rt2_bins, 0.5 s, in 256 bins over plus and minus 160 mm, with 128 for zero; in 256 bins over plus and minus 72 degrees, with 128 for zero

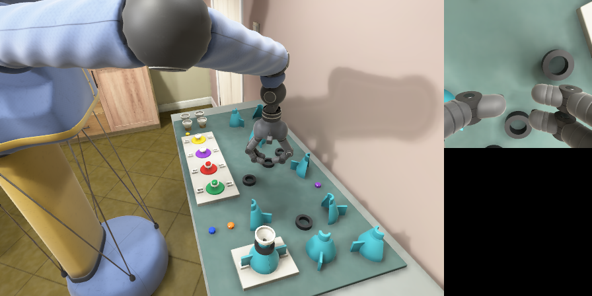R 793 -263 93, -1 1 -100, -91 41 1, 24, tips 0 -24 158, 15 23 160, -15 23 160. Base. Camera 551 -953 668, 9 81 -58, 99 -16 -6

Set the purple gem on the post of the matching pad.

0 224 86 122 128 128 150 214 128 128 128 128 128 128 128 128 128 128 128 128
